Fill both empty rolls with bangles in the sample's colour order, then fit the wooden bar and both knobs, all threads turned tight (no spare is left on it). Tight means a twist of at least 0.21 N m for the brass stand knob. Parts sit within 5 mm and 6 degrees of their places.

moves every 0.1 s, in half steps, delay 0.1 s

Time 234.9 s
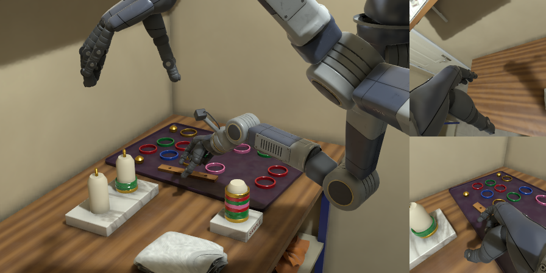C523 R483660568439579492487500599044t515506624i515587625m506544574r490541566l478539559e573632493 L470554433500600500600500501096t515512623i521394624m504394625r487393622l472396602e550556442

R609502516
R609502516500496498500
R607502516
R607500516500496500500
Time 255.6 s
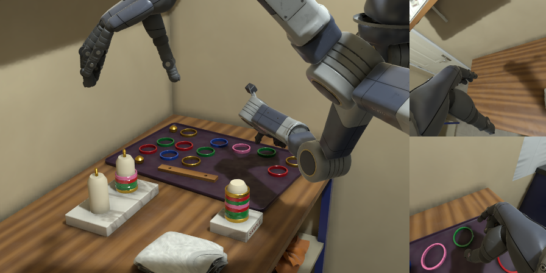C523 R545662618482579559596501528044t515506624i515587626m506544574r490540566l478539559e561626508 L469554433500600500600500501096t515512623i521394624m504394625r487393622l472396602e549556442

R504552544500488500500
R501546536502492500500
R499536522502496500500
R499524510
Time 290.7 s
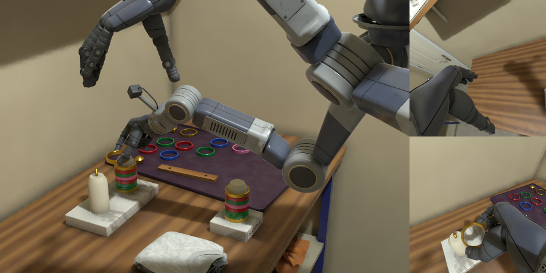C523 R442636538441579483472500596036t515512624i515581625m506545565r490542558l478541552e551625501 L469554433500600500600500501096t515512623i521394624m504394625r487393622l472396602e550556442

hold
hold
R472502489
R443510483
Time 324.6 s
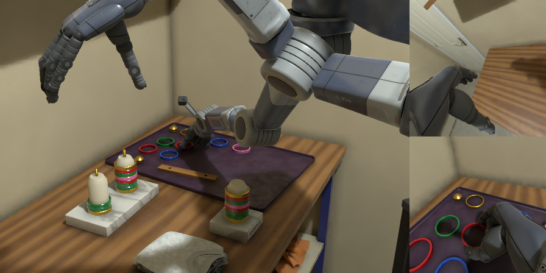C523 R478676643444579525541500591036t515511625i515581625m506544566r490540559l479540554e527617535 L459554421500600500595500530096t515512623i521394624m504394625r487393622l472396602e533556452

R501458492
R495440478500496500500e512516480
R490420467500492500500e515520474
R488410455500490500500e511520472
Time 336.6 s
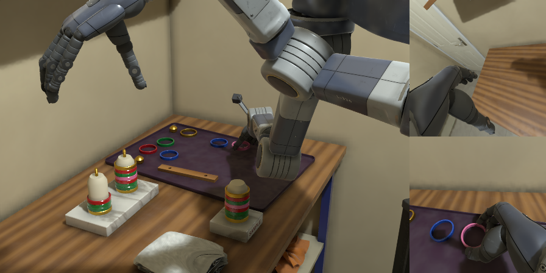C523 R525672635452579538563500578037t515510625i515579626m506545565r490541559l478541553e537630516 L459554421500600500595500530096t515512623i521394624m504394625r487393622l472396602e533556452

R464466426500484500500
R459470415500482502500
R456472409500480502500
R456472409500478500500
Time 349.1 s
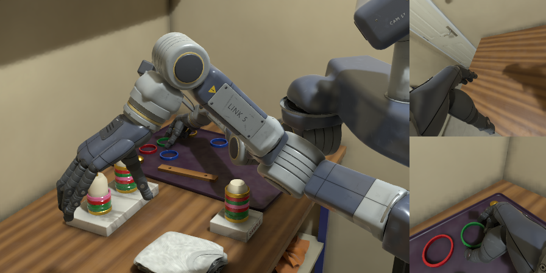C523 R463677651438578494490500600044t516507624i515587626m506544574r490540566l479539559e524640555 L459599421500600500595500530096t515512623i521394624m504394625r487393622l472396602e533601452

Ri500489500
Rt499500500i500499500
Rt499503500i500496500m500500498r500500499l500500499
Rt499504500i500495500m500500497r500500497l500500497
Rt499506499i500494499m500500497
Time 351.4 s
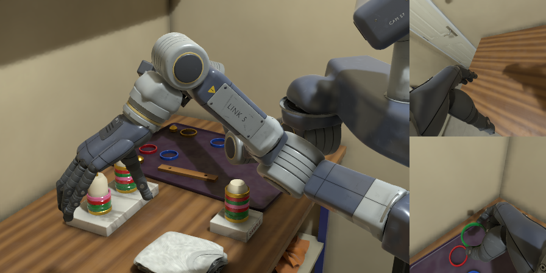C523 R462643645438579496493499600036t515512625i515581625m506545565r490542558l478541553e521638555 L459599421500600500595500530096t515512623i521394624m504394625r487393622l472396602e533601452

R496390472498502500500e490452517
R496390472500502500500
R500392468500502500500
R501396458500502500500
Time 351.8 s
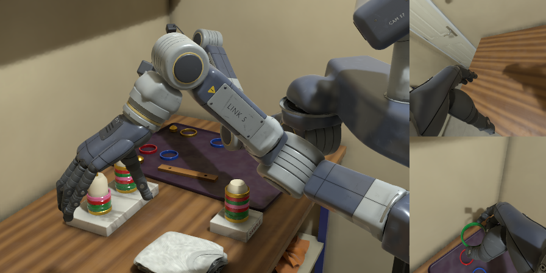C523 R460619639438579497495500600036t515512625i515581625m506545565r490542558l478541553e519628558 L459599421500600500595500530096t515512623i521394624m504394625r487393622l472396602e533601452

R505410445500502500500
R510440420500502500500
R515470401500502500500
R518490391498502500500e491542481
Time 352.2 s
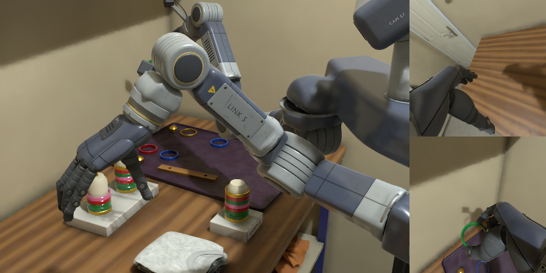C523 R461600626438579499497499600036t515512625i515581625m506545565r490542558l478541553e515623558 L459599421500600500595500530096t515512623i521394624m504394625r487393622l472396602e533601452

R516498389498502500500e493542479
R510500388e487536476
R502500389500500498500e481528474
R493500396498502498500t502507499e475520475
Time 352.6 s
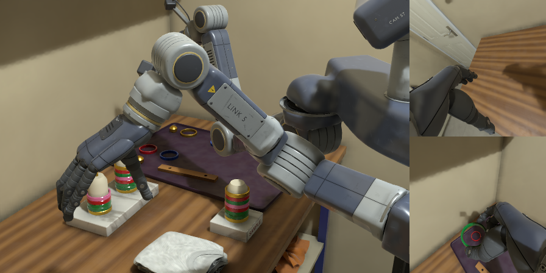C523 R464599602438578500499499600036t515512625i515581625m506545565r490542558l478541553e513632553 L459599421500600500595500530096t515512623i521394624m504394625r487393622l472396602e533601452

R485498403498502500500e504506499 L502500498
R481498418e560486543
R481500434e578466558
R482502442498500500500e561458547
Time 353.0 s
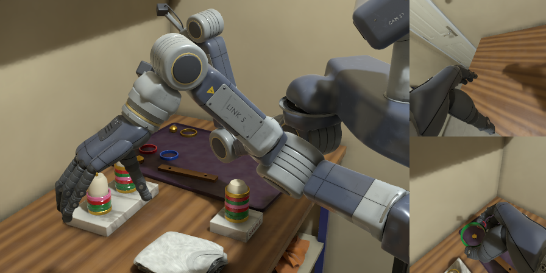C523 R460598581438578502501499600036t517512624i515581625m506545565r490542558l478541553e516633554 L458599420500600500595500530096t515512623i521394624m504394625r487393622l472396602e533601452

R473502433498500500500e537446534
R459500415498500500500e520428528
R453506403498502500500t499507500i500493500e500422518
R455518403498502500500e485430506
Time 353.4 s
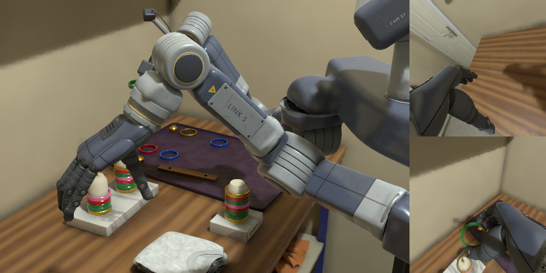C523 R453599566438578502503499600036t517512624i515581625m506545565r490542558l478541553e525620563 L459599421500600500595500530096t515512623i521394624m504394625r487393622l472396602e533601452

R462536410498502500500e482448500
R474562425e492466499
R484582436500502500500e498482502
R491592443e500480502
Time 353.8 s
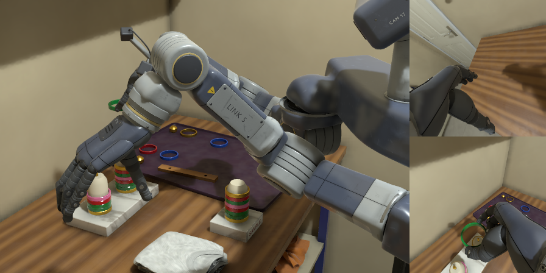C523 R444608547438578504505499600036t516512625i515581626m506545565r490542558l478541553e522608564 L459599420500600500595500530096t515512623i521394624m504394625r487393622l472396602e533601452

R493590448498502500500e496476499
R496582454e485480496
R498562466e481498492
R500528482
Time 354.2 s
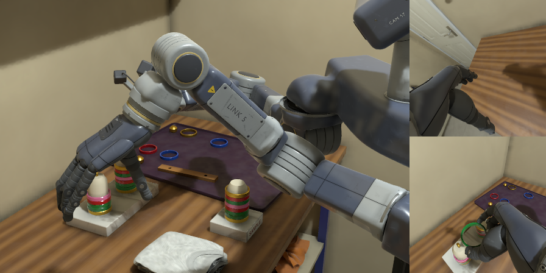C523 R442628536438578505507499600036t516512625i515581626m506545565r490542558l478541553e520604563 L459599421500600500595500530096t515512623i521394624m504394625r487393622l472396602e533601452

hold
hold
hold
hold
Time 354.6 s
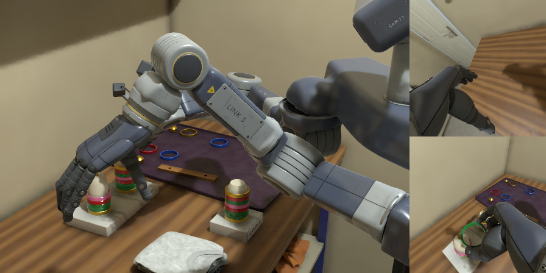C523 R442632533438578504507500600036t516512625i515581626m506545565r490542558l478541553e519605563 L459599421500600500595500530096t515512623i521394624m504394625r487393622l472396602e533601452

Re498500498 Le500500500
R502492500e498494498 L502492500e500494500
R504478499e498482498 L504480499e500480502
R504464499e498468498 L504466498e500466502
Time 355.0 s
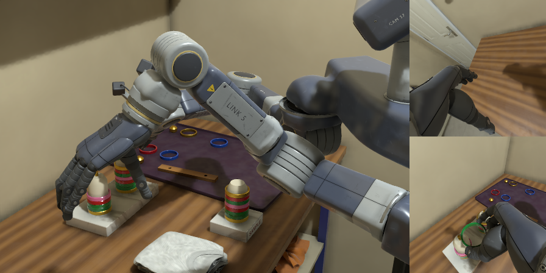C523 R442631534438579504507500600036t516512625i515581626m506545565r490542558l478541553e519604563 L459598421500600500595500530096t515512623i521394624m504394625r487393622l472396602e533600452

R504454498e498456498 L504454498e498456498
R504446498e496454499 L504446498e496450497
R502444498e496454499 L504444498e498448498
R502450500e498454498 L504450498e498452498
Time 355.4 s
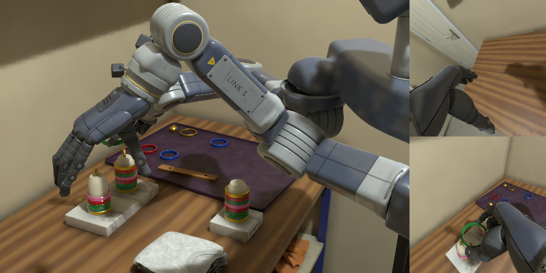C523 R442620533438578504507500600036t516512625i515581626m506545565r490542558l478541553e519595563 L459587421500600500595500530096t515512623i521394624m504394625r487393622l472396602e533591451

R504454499e498456498 L502454500e498456498
R504456499e498458498 L502458500e500460500
R502458498e498460498 L504460498e500460500
R502460498e498460498 L504462498e500462500
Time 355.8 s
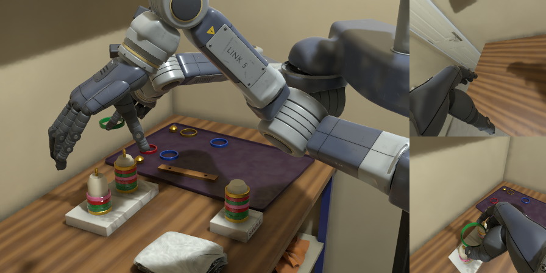C523 R442610534438579504507500600036t516512625i515581626m506545565r490542558l478541553e519585563 L459577421500600500595500530096t515512623i521394624m504394625r487393622l472396602e533581451

R504460498e498462498 L504462498e500464500
R504462499e498464500 L504462499e500464500
R504470499e498468500 L504470499e498468500
R504482499e498478500 L504484499e500482502
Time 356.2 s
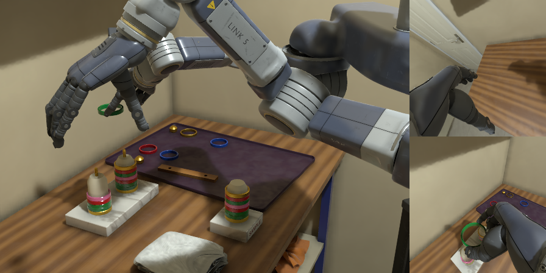C523 R442602534438578504507500600036t516512625i515581626m506545565r490542558l478541553e519577563 L459569421500600500595500530096t515512623i521394624m504394625r487393622l472396602e533572451

hold
hold
R502498498 L502496498
hold
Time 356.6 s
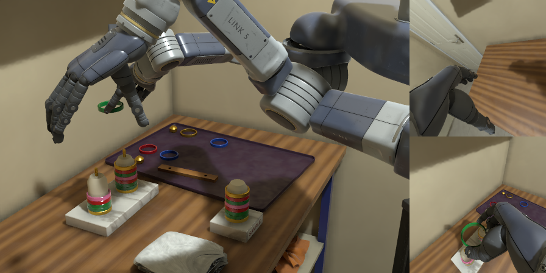C523 R442601534438578504507500600036t516512625i515581626m506545565r490542558l478541553e519574563 L459568421500600500595500530096t515512623i521394624m504394625r487393622l472396602e533570452

hold
R504514499500502500500
R504540499
R504566498t499507499e504530499
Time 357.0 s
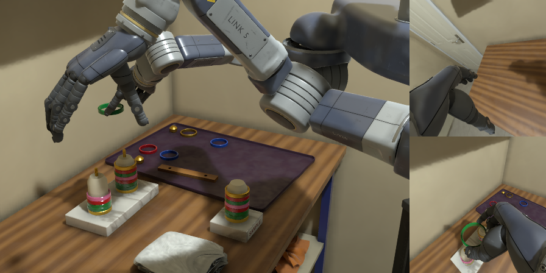C523 R442604534438579505507500600036t516512625i515581626m506545565r490542558l478541553e519575563 L459568421500600500595500530096t515512623i521394624m504394625r487393622l472396602e533570452

R504582498e508536501
R504588499e510542501
R504590499e505544495
R504582499e503542492
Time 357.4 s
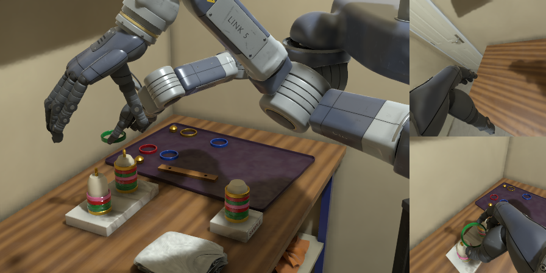C523 R442622534438579505508500600036t515512624i515581626m506545565r490542558l478541553e520583562 L459568421500600500595500530096t515512623i521394624m504394625r487393622l472396602e533570452

R504572498e503534494
R504548498
R504518498500500498500
hold
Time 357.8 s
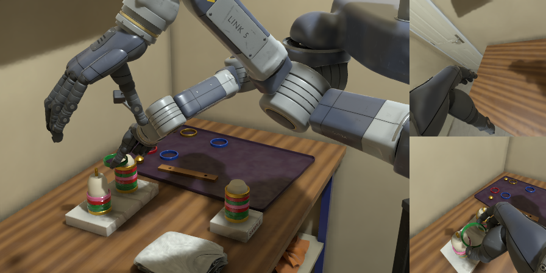C523 R442636534438579505508500600036t515512624i515581626m506545565r490542558l478541553e521590561 L459568421500600500595500530096t515512623i521394624m504394625r487393622l472396602e533570452

hold
hold
R502498500
R496500501
R470502502
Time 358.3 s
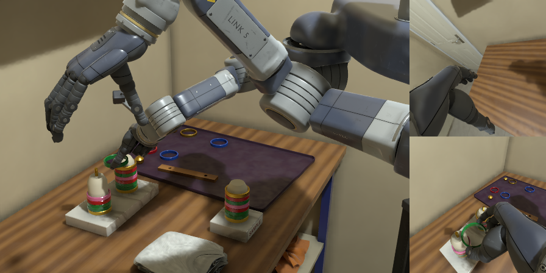C523 R442636534439579505508500600036t515512624i515581626m506545565r490542558l478541553e521590561 L459568421500600500595500530096t515512623i521394624m504394625r487393622l472396602e533570452

R446510503
R446526503e467508482
R458538503500500502500
R478542501e494534487
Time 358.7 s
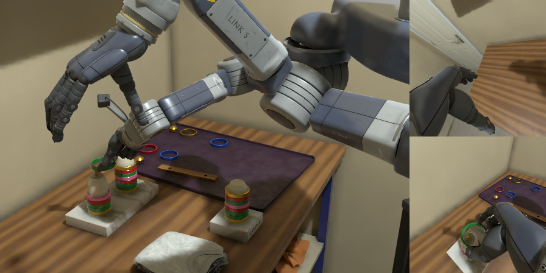C523 R432640534439579505508500600036t515512624i515581626m506545565r490542558l478541553e516592558 L459568421500600500595500530096t515512623i521394624m504394625r487393622l472396602e533570452

R494544499e506546487
R502544500t501507500e511542489
R504544499e513542488
R502540498e514544486
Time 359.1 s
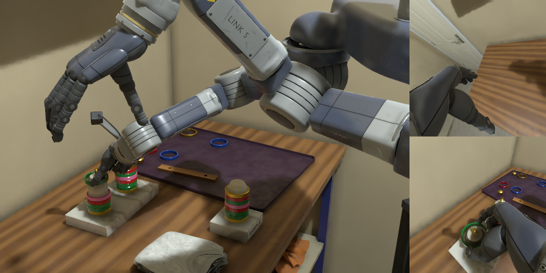C523 R429650535439579505508500600036t515512624i515581626m506545565r490542558l478541553e516600555 L459568421500600500595500530096t515512623i521394624m504394625r487393622l472396602e533570452

R502532500
R502516500
hold
R504498498500498500500
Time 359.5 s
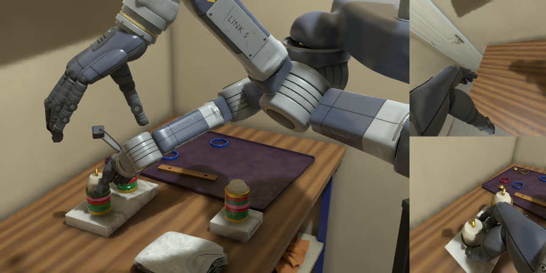C523 R429657535439579505508500600036t515511624i515581626m506545565r490542558l478541553e518606553 L459568421500600500595500530096t515512623i521394624m504394625r487393622l472396602e533570452

hold
hold
Rt500505500i500495500
Rt500502500i500499500
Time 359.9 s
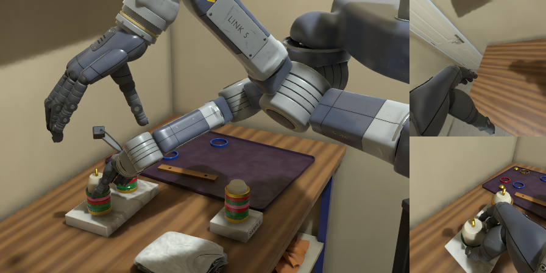C523 R429657535439579504507500600037t515511624i515581626m506545565r490542558l478541553e518606553 L459568421500600500595500530096t515512623i521394624m504394625r487393622l472396602e533570452

Rt500499500i500501500
Rt500498500i500502500
Rt500496500i500503500
Rt500496500i500504500
Rm500499502r500500502l500500501
Rm500499505r500500503l501499504
R506494499m500500506r500500504
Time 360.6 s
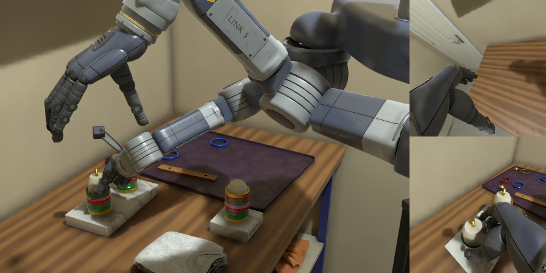C523 R429657535439579504507500600044t515507625i515586626m506544565r490542559l478541553e518606553 L459568421500600500595500530096t515512623i521394624m504394625r487393622l472396602e533570452

R516482498m500500506l501499504
R528464498m500500504r500500502
R537436503500502502500r500500502l500500502e519480520
R542422515500504500500m500500501e524470527
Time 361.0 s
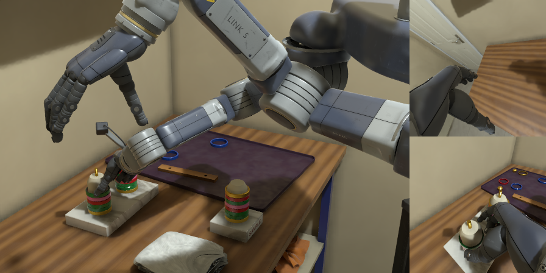C523 R432653535439579504507500600044t516506624i515587626m506544573r490542563l479539558e520606555 L459568421500600500595500530096t515512623i521394624m504394625r487393622l472396602e533570452

R550438546500506500500m500500501l500500501e549470532
R556464573500506500500r500499501e575476535
R558484589500506500500e588482529
R557494595500508500500r500499501e592484522
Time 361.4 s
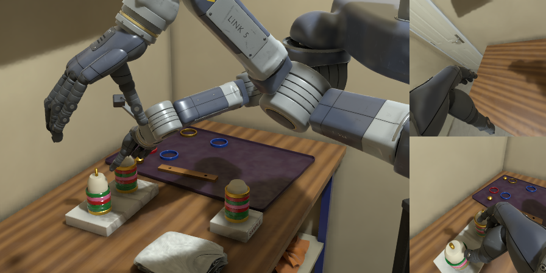C523 R442641544439579506511500599044t516506624i515587626m506544574r490541565l479539559e531599562 L459568421500600500595500530096t515512623i521394624m504394625r487393622l472396602e533570452

R549498598500508500500e585482515
R539498600500508500500e574480511
R528498603500508500500e548444516
R518498607502506500500e521402521
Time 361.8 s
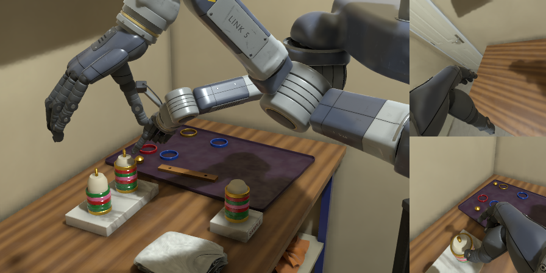C523 R453640567439579510516501599044t515506624i515587626m506544574r490540566l479539559e550595565 L459568421500600500595500530096t515512623i521394624m504394625r487393622l472396602e533570452

R508498608502508500500e502410516
R502498609500508500500e497448506
R498502607500508500500e498480502
R500510605500508500500e494498501
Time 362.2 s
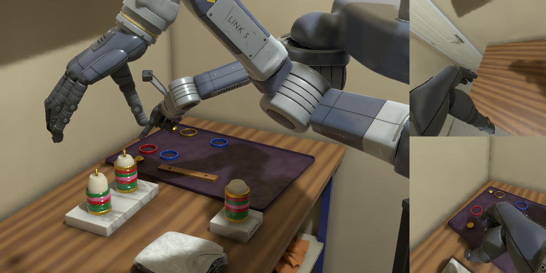C523 R454641591440579513522500598044t515506624i515587626m506544574r490540566l479539559e553579569 L459568421500600500595500530096t515512623i521394624m504394625r487393622l472396602e533570452

R505528598500508500500e490516499
R510546593500508500500e485534496
R515560585500508500500e483542494
R520568576502508500500e479544493
